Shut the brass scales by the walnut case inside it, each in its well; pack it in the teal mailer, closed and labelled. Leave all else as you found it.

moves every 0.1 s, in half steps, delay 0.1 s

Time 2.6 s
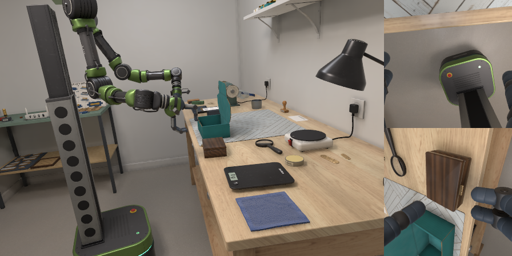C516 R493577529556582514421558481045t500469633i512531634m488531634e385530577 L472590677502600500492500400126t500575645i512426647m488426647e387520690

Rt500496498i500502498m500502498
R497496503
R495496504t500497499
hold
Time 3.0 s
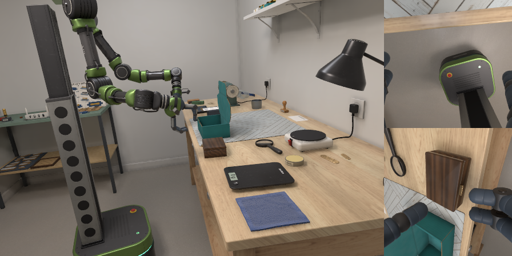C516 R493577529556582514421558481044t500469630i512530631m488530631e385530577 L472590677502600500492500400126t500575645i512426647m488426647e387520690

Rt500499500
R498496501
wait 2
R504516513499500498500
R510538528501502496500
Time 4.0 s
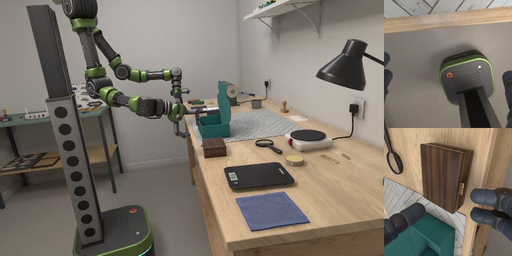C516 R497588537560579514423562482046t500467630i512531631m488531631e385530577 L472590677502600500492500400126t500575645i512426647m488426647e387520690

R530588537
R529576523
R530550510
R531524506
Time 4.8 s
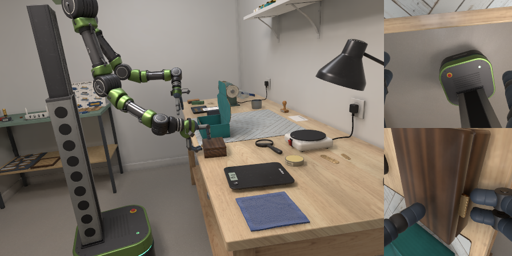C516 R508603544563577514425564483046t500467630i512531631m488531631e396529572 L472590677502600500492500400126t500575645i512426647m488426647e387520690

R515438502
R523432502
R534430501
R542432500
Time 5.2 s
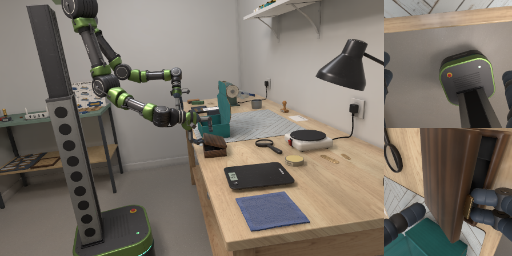C516 R511593544562577514425564482046t500467630i512531631m488531631e394529574 L472590677502600500492500400126t500575645i512426647m488426647e387520690

R549436503499500498500
R552442501
R559450504
R563458502
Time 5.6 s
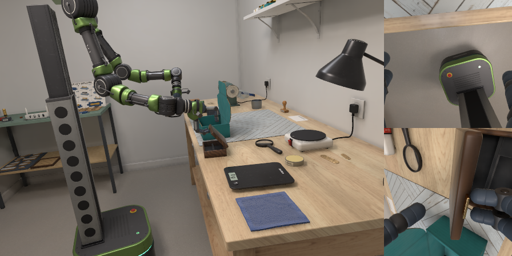C516 R520582544563577514425564482046t500467630i512531631m488531631e399528572 L472590677502600500492500400126t500575645i512426647m488426647e387520690

R570466503
R570474503
R561484503
R549492503
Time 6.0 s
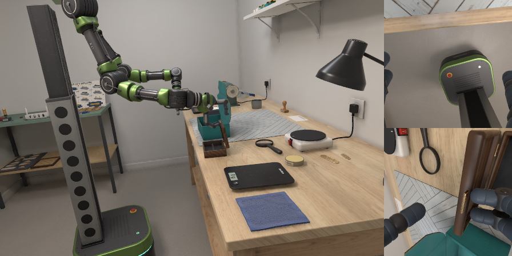C516 R533577544563576514426564482046t500467630i512531631m488531631e410524568 L472590677502600500492500400126t500575645i512426647m488426647e387520690

R534496501
R521496502
hold
hold
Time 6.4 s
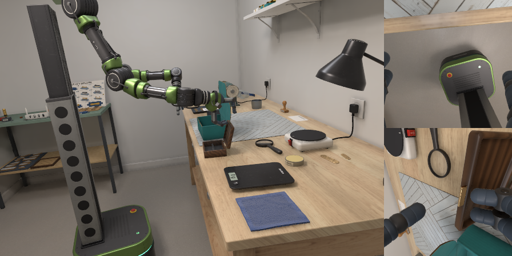C516 R539577544563576514426564482046t500467630i512531631m488531631e414522567 L473590677502600500492500400126t500575645i512426647m488426647e387520690

hold
R498478501
R496454499500502500500
R482426487497510505500
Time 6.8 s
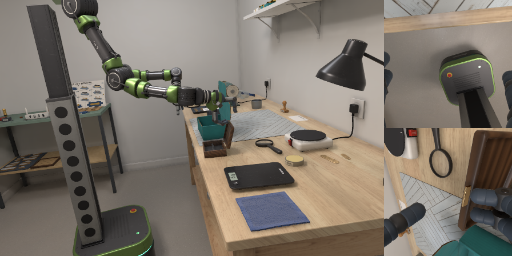C516 R540575544563576514426564482046t500467630i512531631m488531631e415522567 L472590677502600500492500400126t500575645i512426647m488426647e387520690

R464410471495522510500
R438414445491530513500
R420426425491532511500
R405442411491530511500
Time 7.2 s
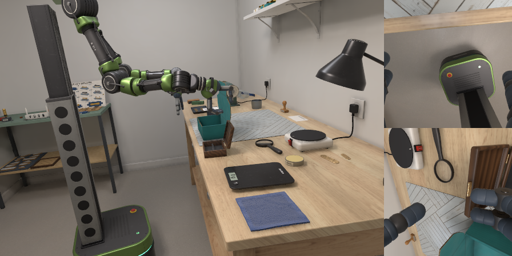C516 R531560536559581502419559491046t500467630i512531631m488531631e405526570 L472590677502600500492500400126t500575645i512426647m488426647e387520690

R401452404492528509500
R399458402492524509500
R399462402492522507500
R399464404492522507500
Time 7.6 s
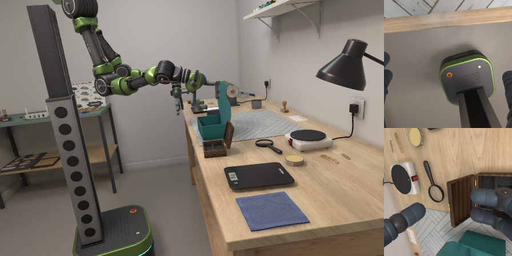C516 R516553520555583491416555500046t500467630i512531631m488531631e398528571 L472590677502600500492500400126t500575645i512426647m488426647e387520690

R399466404491522505500
R397468403493520504500
R397470403493520504500
R397472403493520504500
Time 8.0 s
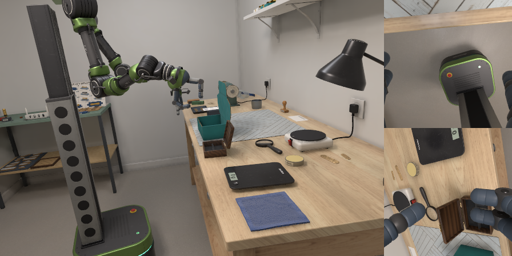C516 R498547503551584480416553509046t500467630i512531631m488531631e392529571 L472590677502600500492500400126t500575645i512426647m488426647e387520690

R397472403490520503500
R396472401490520503500
R397474403490520503500
R399474402490520501500
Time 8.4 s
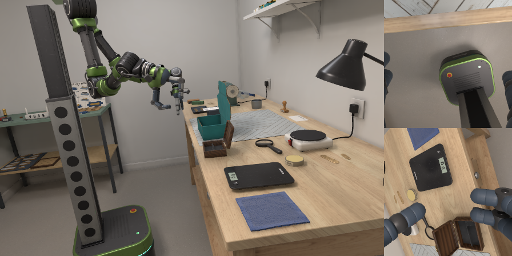C516 R480543485546584470416552516046t500467630i512531631m488531631e388529570 L472590677502600500492500400126t500575645i512426647m488426647e387520690

R399476402490520501500
R396478401490520501500
R396478401490522501500
R396480401489524499500
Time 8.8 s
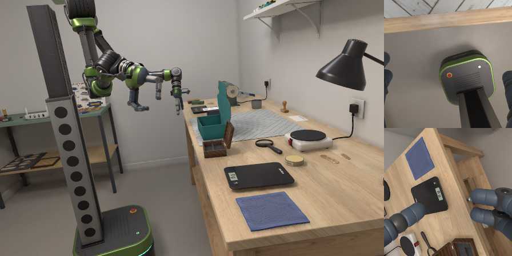C516 R462539467542582460418553523046t500467630i512531631m488531631e387529567 L472590677502600500492500400126t500575645i512426647m488426647e387520690

R397482403487526498500
R396484401484528496500
R400490406482532497500
R421496427480532495500
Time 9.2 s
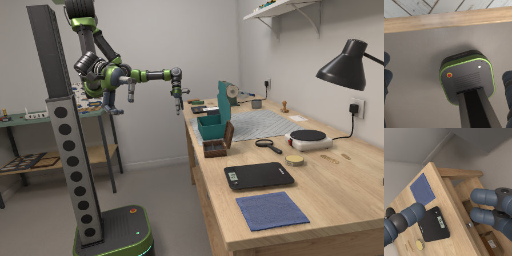C516 R444536449536578448424556531046t500467630i512531631m488531631e385528563 L472590677502600500492500400126t500575645i512426647m488426647e387520690

R445502454482530495500
R471502479486520496500
hold
hold
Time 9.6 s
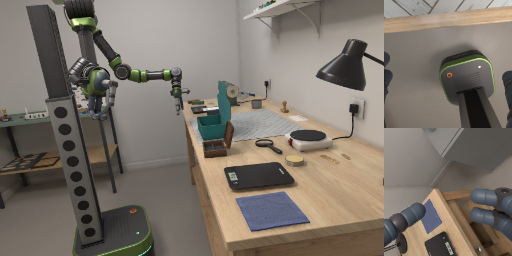C516 R435536441529571436431562537046t500467630i512531631m488531631e384529564 L472590677502600500492500400126t500575645i512426647m488426647e388520690

hold
hold
hold
hold
B500496505
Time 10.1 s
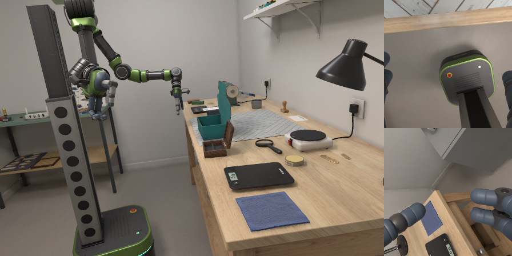C516 R435536440528571435431562537046t500467630i512531631m488531631e384529564 L472590677502600500492500400126t500575645i512426647m488426647e388520690

B499490513
B498481523
B498474531
L498498494 B498467539
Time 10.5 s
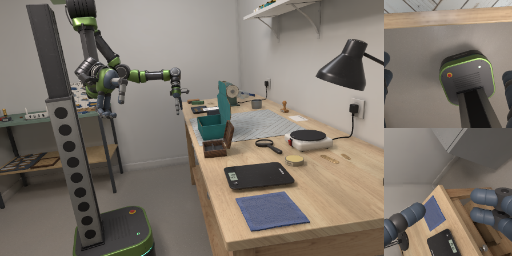C516 R448535441532570437429562533046t500467630i512531631m488531631e389529560 L471590679502600500498500400126t500575645i512426647m488426647e385520686

B498461547
B497455555
B497450561
B498446566
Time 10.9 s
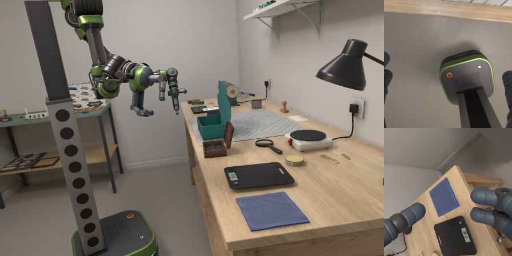C516 R477536440541571442425562523046t500467630i512531631m488531631e400529553 L467590680502600500511500401126t500575645i512426647m488426647e382520678

B498442570
B498440573
B498439575
B498438575
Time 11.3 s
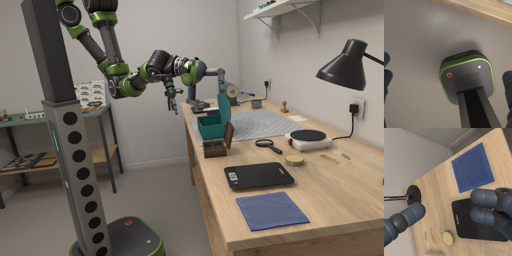C516 R521536449552571452422562507046t500467630i512531631m488531631e422529543 L462590681502600501532500405126t500575645i512426647m488426647e379520662

B498438574
B498440573
B498443570
B498447566
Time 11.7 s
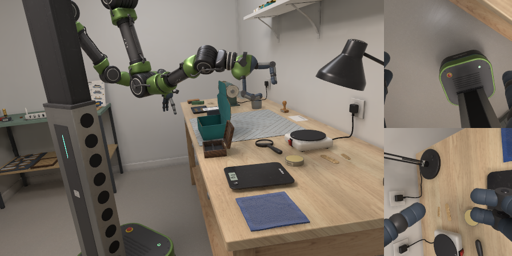C516 R565537468561571465422562490046t500467630i512531631m488531631e448529538 L456590681501600501552500415126t500575645i512426647m488426647e379520644

B498451560
B498456554
B497461547
B498468540
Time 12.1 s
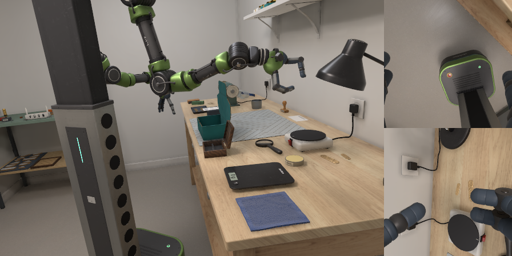C516 R599536492567571477425562475046t500467630i512531631m488531631e473529539 L451590681501600501567500426126t500575645i512426647m488426647e383520628

B498475531
B499482522
B499489512
hold
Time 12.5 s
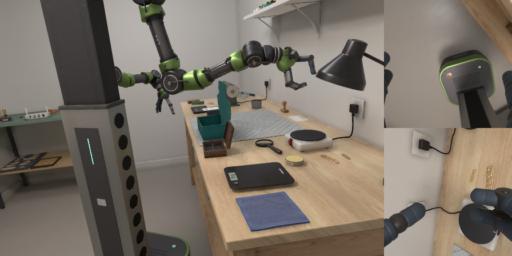C516 R609537502568571481427562470046t500467630i512531631m488531631e480529540 L449590680501600501572500431126t500575645i512426647m488426647e385520623

hold
hold
hold
hold
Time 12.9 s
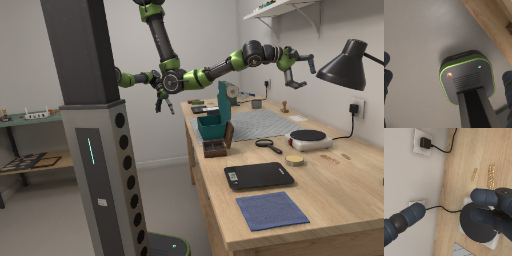C516 R609536503568571481428562470046t500467630i512531631m488531631e481529540 L448590680501600501572500431126t500575645i512426647m488426647e385520622

hold
hold
hold
hold
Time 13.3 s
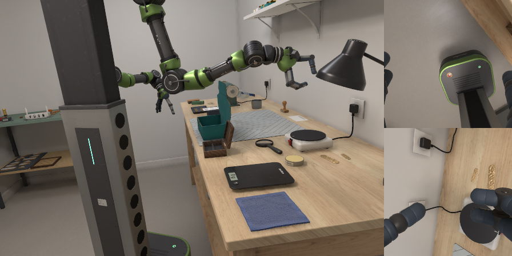C516 R610536502568571481427562470046t500467630i512531631m488531631e481529540 L449590680501600501572500431126t500575645i512426647m488426647e385520622

hold
R498502499 L498502499
R498512499e502512499 L499512498e502512501
R499524498e502526499 L499524498e502526501
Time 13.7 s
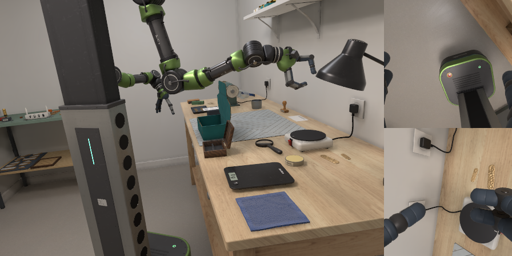C516 R609537502568571481428562470046t500467630i512531631m488531631e481529540 L449590680501600501572500431126t500575645i512426647m488426647e385520622

R498538499e502542499 L498538499e500542500
R498546499e500548500 L498548499e501548502
R496558499e498552501 L496560499e501550502
R496558499e498552501 L498560499e503550503
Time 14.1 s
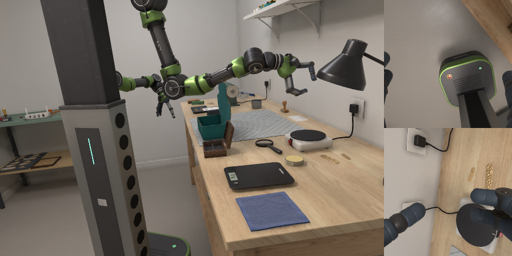C516 R610544502568571481428562470046t500467630i512531631m488531631e481535540 L449598680501600501572500431126t500575645i512426647m488426647e385526622

R498558499e498552501 L498558499e503550503
R498552499e500552500 L498552499e502550501
R498548499e502552499 L498548499e501550502
R498546499e500552500 L498548499e501550502
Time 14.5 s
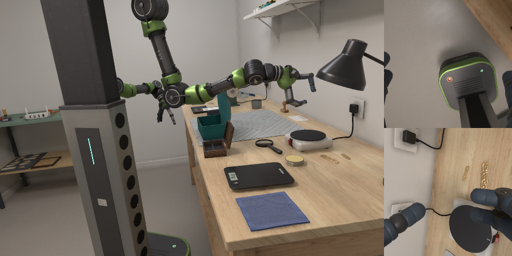C516 R610556502568571481428562470046t500467630i512531631m488531631e481546540 L449609680501600501572500431126t500575645i512426647m488426647e386537623

R498548499e500550500 L498550499e501550502
R498548499e500550500 L498548499e501550502
R498548499e500550500 L498548499e501550502
R498546499e500550500 L498546499e500550500
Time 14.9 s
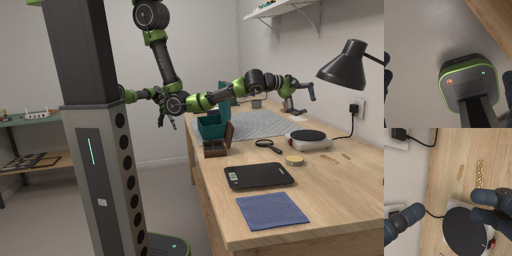C516 R610563502568571481428562470046t500467630i512531631m488531631e481553540 L449617680501600501572500431126t500575645i512426647m488426647e386544623

R498546499e500550500 L498548499e501550502
R498546499e500550500 L498548499e501550502
R498546499e500550500 L498548499e501550502
R498548499e500550500 L498548499e501550502
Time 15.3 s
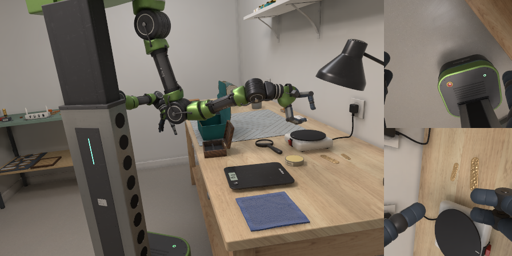C516 R610572502568571481428562470046t500467630i512531631m488531631e481562540 L449626680501600501572500431126t500575645i512426647m488426647e386553623

R498548499e500550500 L498548499e501550502
R496548499e500550500 L498548499e501550502
R496548499e500550500 L498550499e501550502
R498544499e500550500 L498546499e501550502
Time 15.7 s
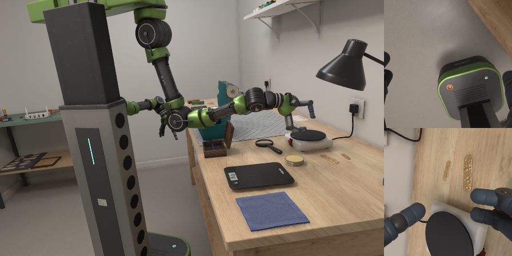C516 R610581502568571481428562470046t500467630i512531631m488531631e481570540 L449635680501600501572500431126t500575645i512426647m488426647e386562623

R498536499e504550499 L498538499e500550500
R498524499e504538499 L498524501e500538500
hold
hold
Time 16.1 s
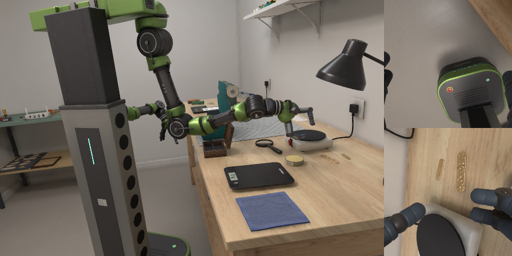C516 R610587502568571481428562470046t500467630i512531631m488531631e481580540 L449641680501600501572500431126t500575645i512426647m488426647e385571622

hold
hold
R499500498501500502500t500501500i500499500m500499500
R505504496503500510500t500505500i500495500m500495500
R514508492506498521500
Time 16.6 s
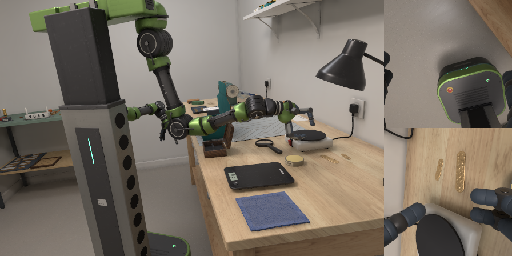C516 R610587502567572482426561470044t500469630i512530631m488530631e482579539 L449641680501600501572500431126t500575645i512426647m488426647e385571622

R529518485510498535500t500501500i500499500m500499500
R543528477513498546500t500505498i500496499m500496499
R554540470516498554500t500501500i500499500m500499500
R559548468516498556500t500504499i500497499m500497499
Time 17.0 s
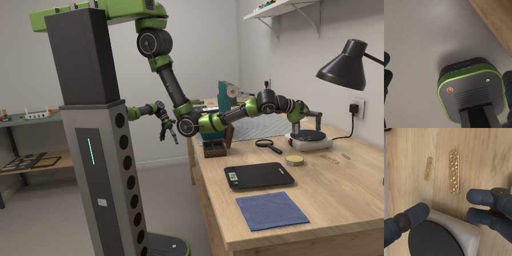C516 R616593499547587488414543473035t500474629i512526630m488526630e498574533 L449641680501600501572500431126t500575645i512426647m488426647e385571622

R556554471516498556500t500500501i500499500m500499500
R549556475516498556500m500500501
R534558482514498548500m500501500
R519560488513498538500
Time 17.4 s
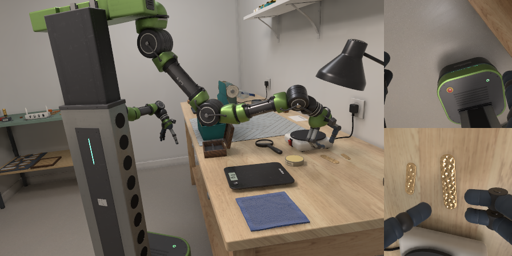C516 R625603495516599498404515474034t500474630i512525630m488525631e520559524 L449641680501600501572500431126t500575645i512426647m488426647e385571622

R505562494507500523500
R499558498
R496544499501500502500
R498528499
